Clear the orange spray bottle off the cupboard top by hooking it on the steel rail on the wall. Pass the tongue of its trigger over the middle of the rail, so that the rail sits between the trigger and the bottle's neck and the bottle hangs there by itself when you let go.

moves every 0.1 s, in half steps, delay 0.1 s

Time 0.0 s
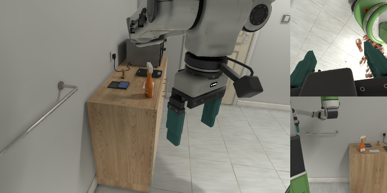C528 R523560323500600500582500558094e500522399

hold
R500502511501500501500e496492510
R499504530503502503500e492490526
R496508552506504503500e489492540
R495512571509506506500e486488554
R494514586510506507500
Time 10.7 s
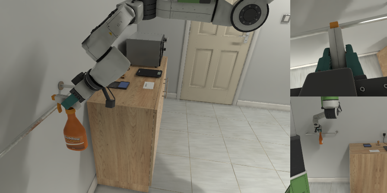C528 R434581383427567515520500598028e498505446

Re507552524
Re507552521
R501498501499500501500
hold
hold
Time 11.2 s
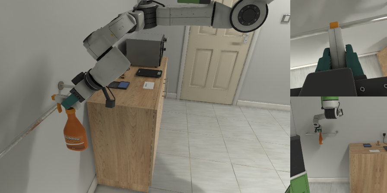C528 R434581383427566514520501598028e500515450

hold
R480496497
R460496495500498500500
R446496492
R442496493501496501500
R445496496
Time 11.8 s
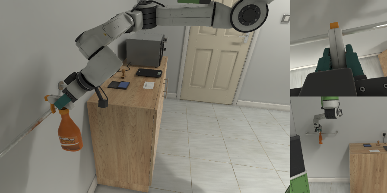C528 R426581383427567514519501598028e499515447

R455500503
R472510503500500503500
R486522503501500507500
R496530499503500508500
R500528500503500508500
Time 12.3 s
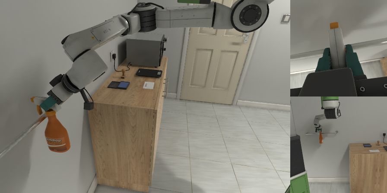C528 R416584383425564513518500598028e498518443

R501522501502500510500
R501518501502500510500
R500514500502500510500
R500514500503500511500e498504487
R500512500503500511500e498502487
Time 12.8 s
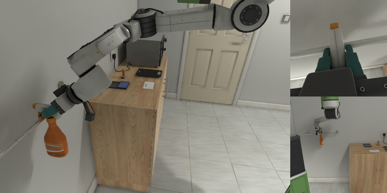C528 R415591383420558514518500598028e498522441

R499512499503500511500e497498483
R500512500502500510500e497500483
R501510499503500508500e498498487
R501506501e498500490
Re499498496
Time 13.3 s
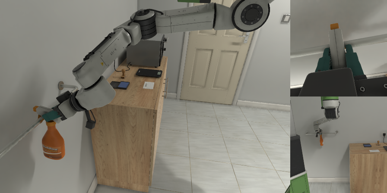C528 R415594383414549515518500598028e498522438

hold
hold
hold
R500504500500500497528
hold
hold
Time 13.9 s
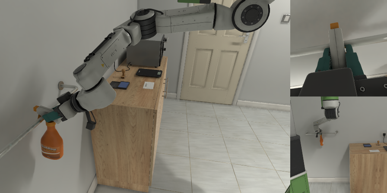C528 R415595383414549515518500598028e498522437

hold
hold
R500500500500500500500
hold
hold
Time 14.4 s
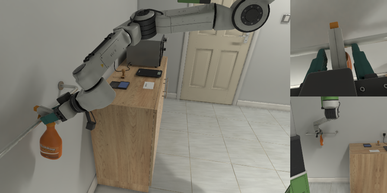C528 R415595383415550515518500598054e498522437

R508496500500500500538e499490499
R523492497e497480500
R541486493500500497500
R556484491
R564478489500500497500
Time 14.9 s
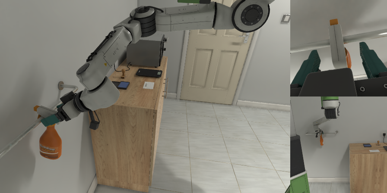C528 R420594382415550515517500598082e497519438

R569478487499500496500e502486516
R565476488500502494500e503496517
R559480491
R548484491500500497500
R538488493
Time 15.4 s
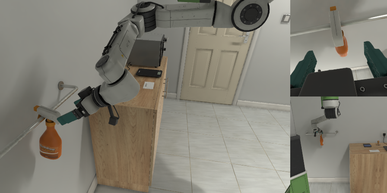C528 R436588379417553515518500598094e498516442

R524490496
R511496497
hold
hold
hold
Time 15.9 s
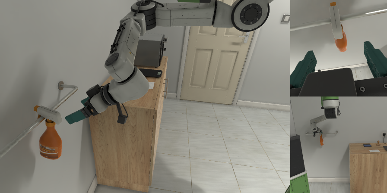C528 R442586378417554515518500598094e498514442

hold
hold
hold
hold
hold
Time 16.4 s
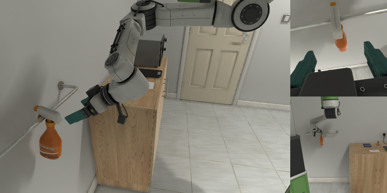C528 R442586378417554515518500598094e498514442

hold
hold
hold
hold
hold
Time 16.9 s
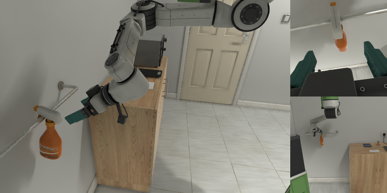C528 R442586378417554515518500598094e498514442

done
